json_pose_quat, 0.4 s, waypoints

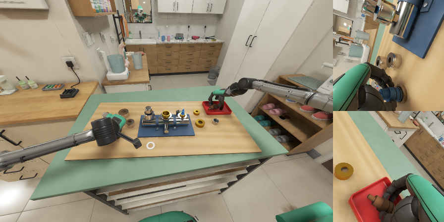R 591 -415 907, 1 0 -100, 94 33 1, 24, tips 15 27 124, 23 65 125, 6 66 125, -10 43 56, -22 42 51. L 484 145 914, 23 45 -86, -92 38 -5, 22, tips 13 -29 124, 24 -66 125, 6 -67 126, -11 -43 56, -22 -42 51. Base. Head -11 36. Camera 127 -17 1333, 73 -16 -67, -19 -98 2
{"right": {"position": [0.591, -0.415, 0.907], "rotation": [0.003, 0.579, 0.815, 0.001], "gripper": 0.024, "thumb": [0.015, 0.027, 0.124], "index": [0.023, 0.065, 0.125], "middle": [0.006, 0.066, 0.125], "ring": [-0.010, 0.043, 0.056], "little": [-0.022, 0.042, 0.051]}, "left": {"position": [0.484, 0.145, 0.914], "rotation": [0.231, -0.544, 0.797, 0.125], "gripper": 0.022, "thumb": [0.013, -0.029, 0.124], "index": [0.024, -0.066, 0.125], "middle": [0.006, -0.067, 0.126], "ring": [-0.011, -0.043, 0.056], "little": [-0.022, -0.042, 0.051]}, "base": [0.000, 0.000, 0.000], "head": [-0.197, 0.635]}

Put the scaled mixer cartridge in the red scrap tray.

{"right": {"position": [0.591, -0.415, 0.906], "gripper": 0.009, "thumb": [0.017, 0.047, 0.118], "index": [0.022, 0.054, 0.122], "middle": [0.006, 0.057, 0.122], "ring": [-0.011, 0.042, 0.056], "little": [-0.021, 0.041, 0.052]}, "left": {"position": [0.485, 0.145, 0.904], "rotation": [0.232, -0.545, 0.797, 0.122], "gripper": 0.008, "thumb": [0.016, -0.048, 0.118], "index": [0.022, -0.055, 0.122], "middle": [0.006, -0.058, 0.122], "ring": [-0.011, -0.044, 0.056]}}
